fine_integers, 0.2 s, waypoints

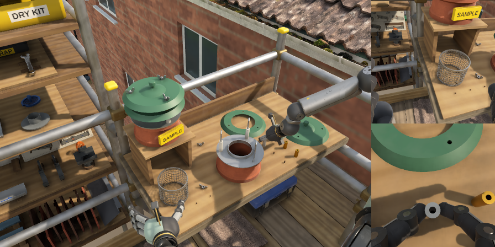R 655 -326 68, 56 -25 -79, -35 -94 5, 11, tips 0 -16 145, 23 95 136, 0 13 146, -23 95 135. L 560 402 304, 81 -43 -40, -47 -88 0, 126, tips 0 76 145, 23 -74 147, 0 -74 147, -23 -74 147. Base. Camera 107 667 1052, 59 -51 -63, -68 -74 -4
65470,-32595,6779,27893,-4826,9383,1062,0,-1553,14473,2303,9500,13554,0,1279,14642,-2303,9527,13517,55999,40206,30371,23558,-5887,15387,12610,0,7575,14486,2303,-7408,14653,0,-7408,14653,-2303,-7407,14654,0,0,0

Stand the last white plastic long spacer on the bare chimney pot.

65467,-32592,6786,27893,-4824,9383,0,0,-497,14079,2303,8800,14054,0,-289,13966,-2303,8827,13917,55993,40206,30370,23550,-5875,15386,12610,0,7576,14485,2303,-7410,14652,0,-7410,14652,-2303,-7410,14652,-2,1,2
